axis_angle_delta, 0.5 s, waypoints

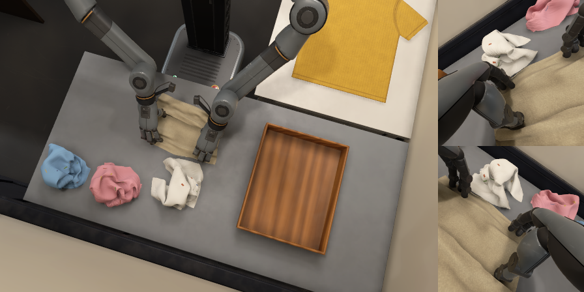R 559 52 19, -3 17 -99, 99 11 -1, 77, tips 17 0 124, 28 93 125, 6 94 125, -17 93 121. L 572 215 19, -1 -17 -99, -100 2 1, 56, tips 17 -16 124, 27 -83 125, 6 -95 124, -17 -91 121. Base. Camera 787 349 1165, -19 -6 -98, -30 95 0

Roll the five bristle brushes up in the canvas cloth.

right position: 0.0 0.0 0.0; rotation: -0.12 0.99 0.02 0.8; gripper: 7.7; thumb: 0.0 -0.1 0.0; index: 0.0 0.0 0.0; middle: 0.0 -0.2 0.0; ring: 0.0 0.1 0.0
left position: -0.6 0.0 -0.1; rotation: -0.11 0.98 -0.17 0.1; gripper: 7.6; thumb: -0.1 1.6 0.0; index: 0.1 -1.0 0.0; middle: 0.0 0.2 0.0; ring: 0.0 -0.3 0.0
base: 0.0 0.0 0.0
